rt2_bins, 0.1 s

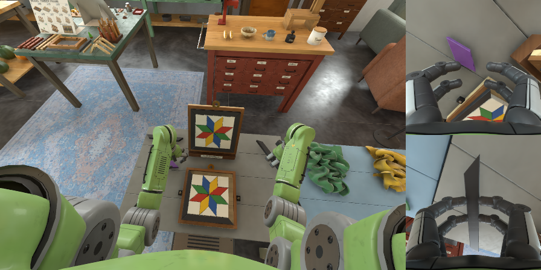R 468 -340 56, 1 0 -100, -49 87 0, 17, tips 19 -17 131, 18 16 131, -18 16 131, -18 -17 131. L 419 181 49, -1 -1 -100, 57 -82 0, 40, tips 19 28 131, 18 -28 131, -18 -28 131, -18 28 131. Base. Camera 103 5 800, 55 5 -83, 9 -100 0

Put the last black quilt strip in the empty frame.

0 122 136 128 128 129 166 250 128 128 128 128 128 128 128 128 128 128 128 128 137 135 128 128 128 140 173 128 128 128 128 128 128 128 128 128 128 128 128 128 128 128
